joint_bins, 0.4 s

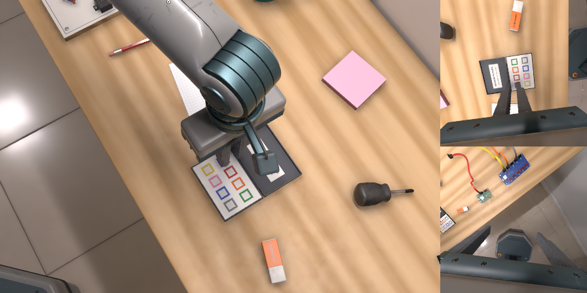R joints 106 0 -76 72 -79 108 -104, 595 95 1041, 0 0 -100, 0 -100 0, 128. L joints -35 114 23 107 105 -71 -19, 506 514 843, -1 0 -100, -71 -71 0, 15. Torso joints 555. Camera 540 273 1561, -7 33 -94, 97 23 1

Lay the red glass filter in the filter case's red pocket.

128 128 128 128 128 128 128 255 136 123 125 138 123 126 135 37 128
